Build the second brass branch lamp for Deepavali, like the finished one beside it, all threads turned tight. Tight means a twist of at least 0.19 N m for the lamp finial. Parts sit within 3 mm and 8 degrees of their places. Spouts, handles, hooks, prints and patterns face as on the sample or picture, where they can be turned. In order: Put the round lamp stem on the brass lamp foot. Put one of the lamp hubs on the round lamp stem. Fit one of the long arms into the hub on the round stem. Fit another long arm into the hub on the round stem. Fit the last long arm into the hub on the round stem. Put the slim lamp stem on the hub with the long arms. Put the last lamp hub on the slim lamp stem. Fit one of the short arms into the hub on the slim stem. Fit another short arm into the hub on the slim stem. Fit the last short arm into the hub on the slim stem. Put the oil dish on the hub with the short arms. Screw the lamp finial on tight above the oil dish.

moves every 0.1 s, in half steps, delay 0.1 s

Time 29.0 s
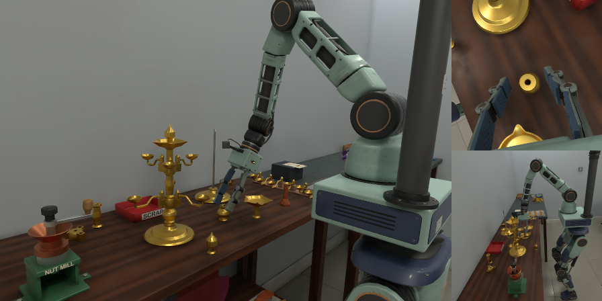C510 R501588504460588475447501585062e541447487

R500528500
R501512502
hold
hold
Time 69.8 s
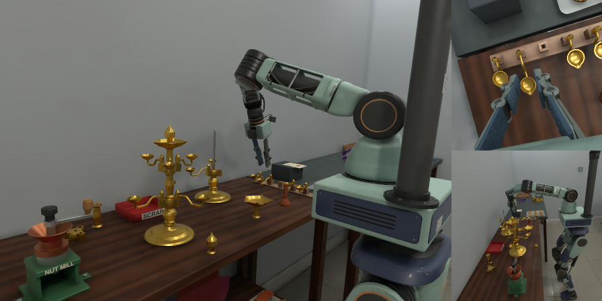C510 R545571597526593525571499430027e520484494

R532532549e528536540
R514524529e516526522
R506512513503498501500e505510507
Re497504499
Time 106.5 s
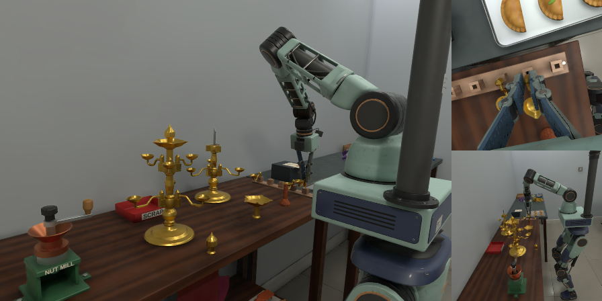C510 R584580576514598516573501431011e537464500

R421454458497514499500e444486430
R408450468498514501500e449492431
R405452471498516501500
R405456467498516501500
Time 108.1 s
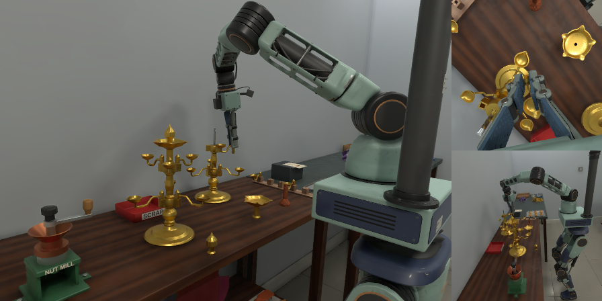C510 R505542544517598508532502405011e511463454

R415464525499518503500
R432472549499516503500
R457484551499512503500
R478494540502508504500
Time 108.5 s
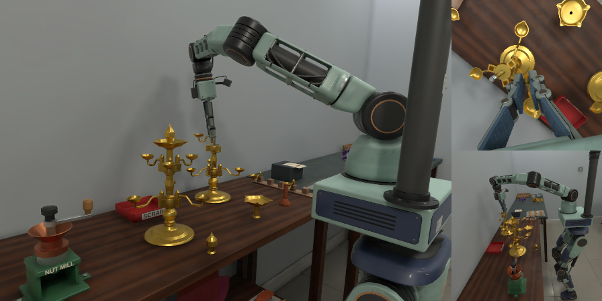C510 R486534548517598505520502402011e510469464

R492498523502504504500
hold
hold
hold
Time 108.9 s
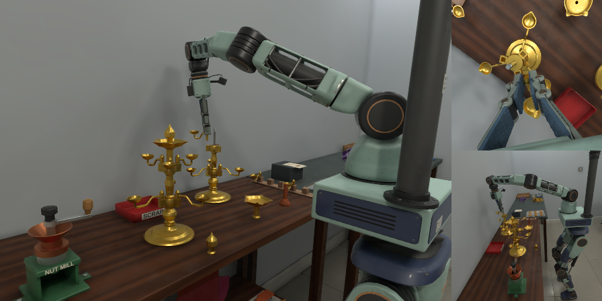C510 R483534553516599505516502401011e511472472

R502502514501500502500
R503506527499500503500
R504516529497500503500
R502524521498500505500
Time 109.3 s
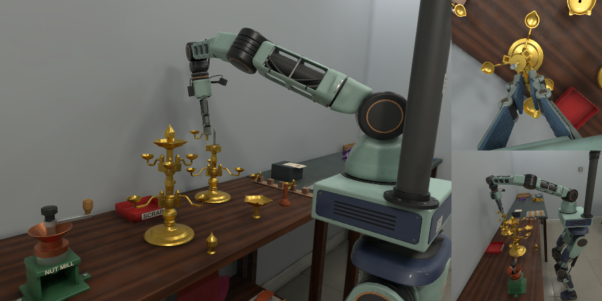C510 R483534556515599505516502401011e512472475

R502524510
R502520506
R501518502
R500520500
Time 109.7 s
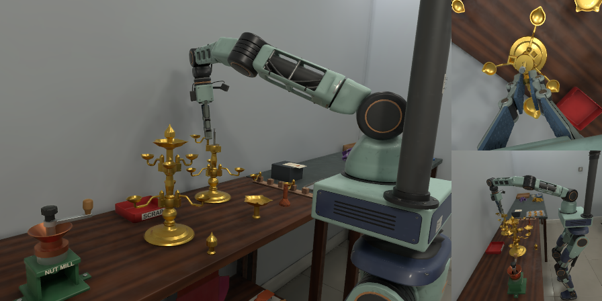C510 R483539559513599504516501401011e513474478

R500520500
R500520500
R500512500
hold
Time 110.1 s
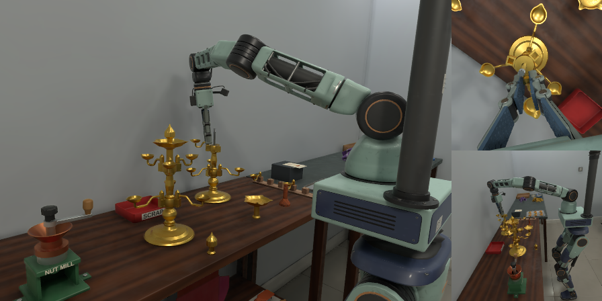C510 R483543559513599504516502401011e512476477

hold
R500504500499500498513
hold
hold
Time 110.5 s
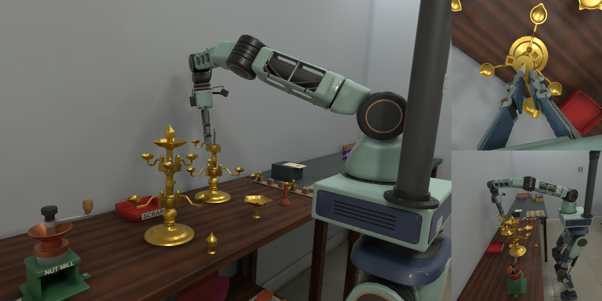C510 R483544559514599504516501401015e512476477

hold
R500490500e500502496
R500476500e502498499
R499452498500494500500
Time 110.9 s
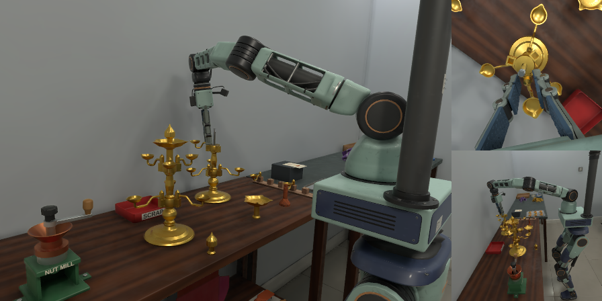C510 R484543559514599504516501401024e512476477

R503424497500488500500
R510408493500482500503
R520416487500478500500
R537444484498478501500
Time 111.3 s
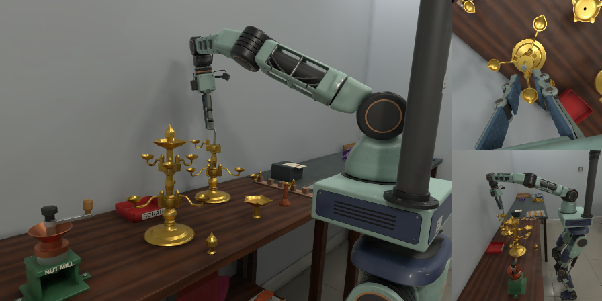C510 R485526558513599505526502403027e515470477

R562488487498478501500e503460455
R581524500497478503500e502470460
R590544516497476503500
R593550530499476503500
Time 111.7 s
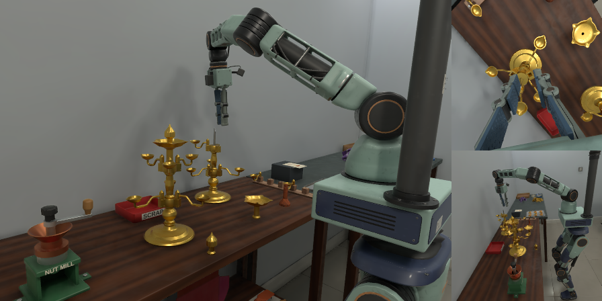C510 R499525557510599506542501409027e516461469

R595554538499476503500
R592554541498478501500
R591554544500480500500e515506539
R591556544499482498500
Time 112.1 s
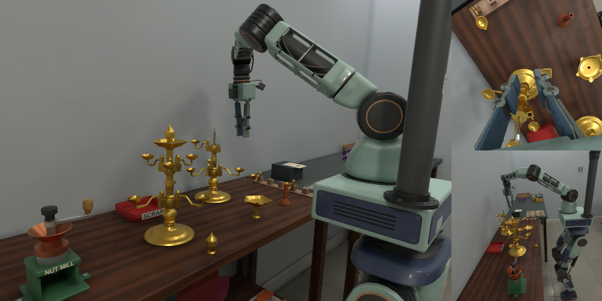C510 R519537565507600506557500418027e520458473

R588556543501484497500
R587560541503486497500
R585562540505488496500
R586564537506490493500e508526540
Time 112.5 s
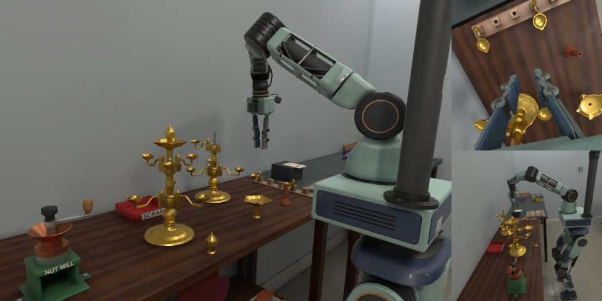C510 R536548573508599507565500424027e524460483

R584566538508492492500e508528538
R585568536508492494500e513528540
R582568534507494495500
R581568531505496496500
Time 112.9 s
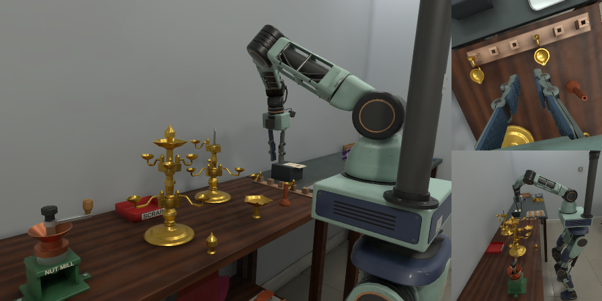C510 R557564582512599512571500429027e527466492

R578568530505496496500
R563554525
R542536517504498498500
R524520509
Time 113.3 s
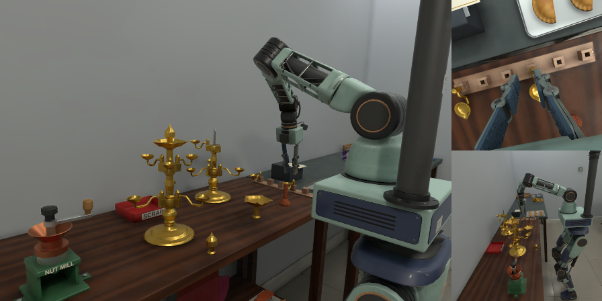C510 R572577588514598514572500431027e533473502

hold
hold
hold
R500500500
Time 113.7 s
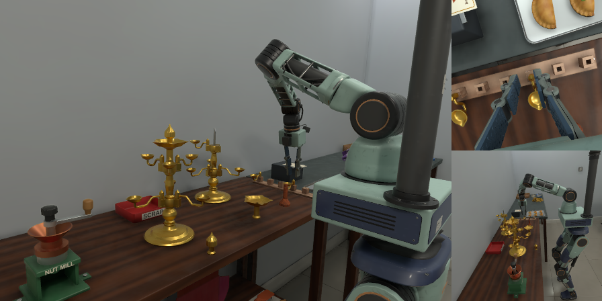C510 R574579589514598515573500431027e534474504

hold
R502508495
R504516489
R502528490
R500536496
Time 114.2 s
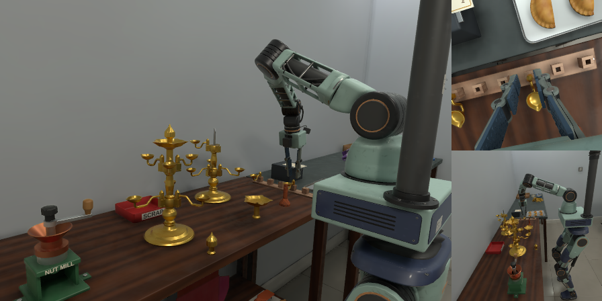C510 R575581588514598516573500431027e534474504

R499534498e495524509
R500524500
hold
hold
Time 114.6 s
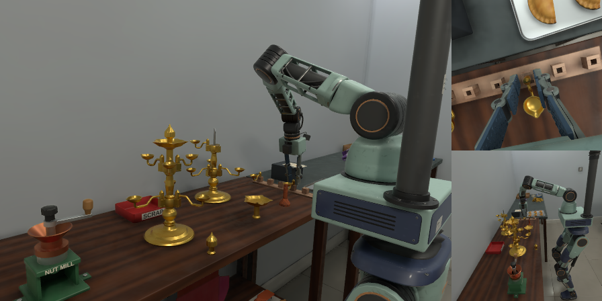C510 R575587587514598515573500431027e533478505

R500500500500500500473
hold
hold
hold
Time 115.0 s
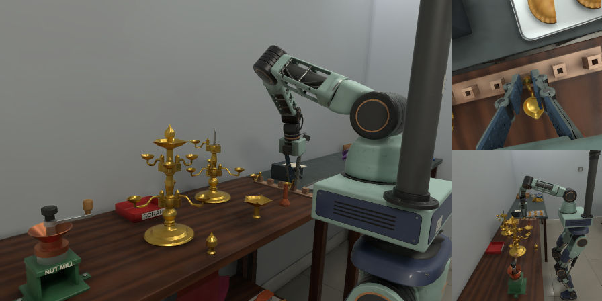C510 R575588587514598515573500431014e533478506

hold
hold
hold
hold
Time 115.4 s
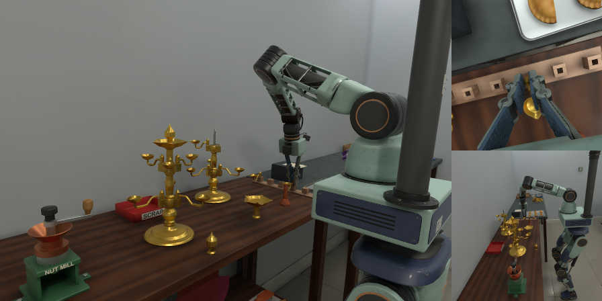C510 R575588587514598515573500431011e533478506

R500486500
R499472498
R497460497500498500500
R492456491498494501500
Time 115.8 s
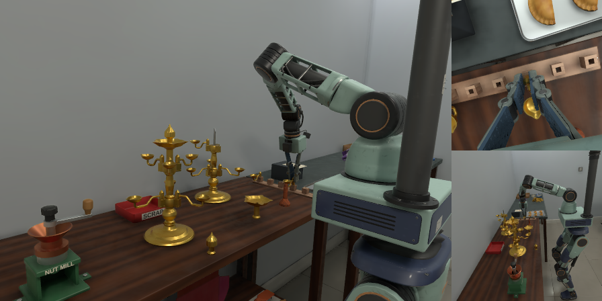C510 R575584587514598516573500432011e533476505

R475458476498482501500
R457464462500472500500
R442466455500466500500
R436462458498464501500e483454446
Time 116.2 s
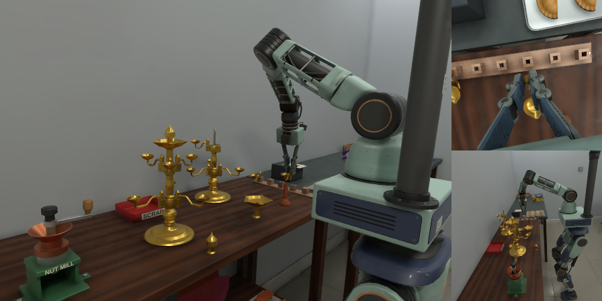C510 R568576581511598518582501443011e532467498

R435456465498462501500
R435454469498464501500
R434452474498464501500
R436452477498464501500
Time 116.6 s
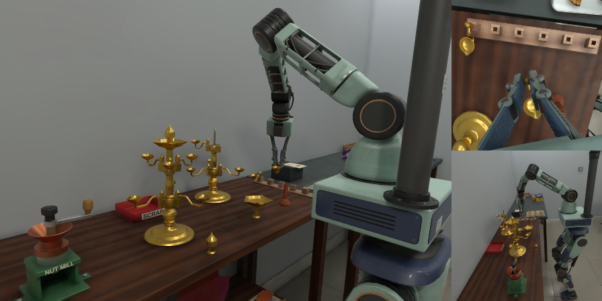C510 R554566574506598519595501468011e530457486

R434450478498462501500
R435450480498464501500
R435450480498464501500
R432452479498462501500e504478470
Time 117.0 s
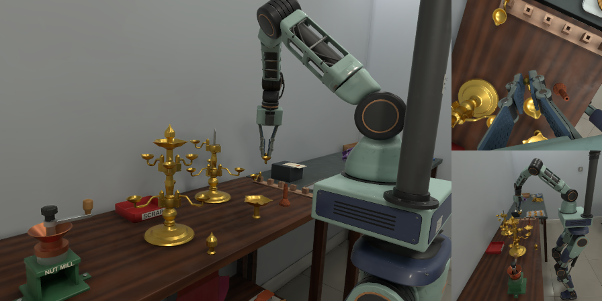C510 R540555569500598519600501496011e531449478

R431452477498462501500
R431454477498464501500
R431456477498464501500
R432458479498464501500
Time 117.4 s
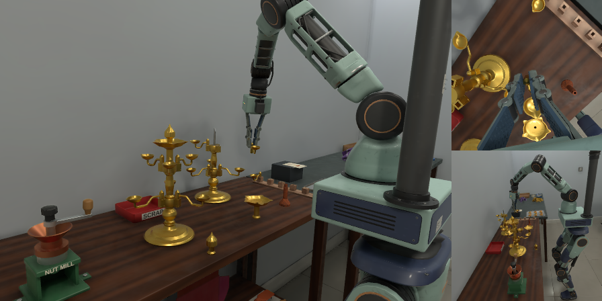C510 R526546565496598518598501520011e533443471

R430458478498462501500
R428462479498462501500
R429468482500466500500
R433474485500468500500
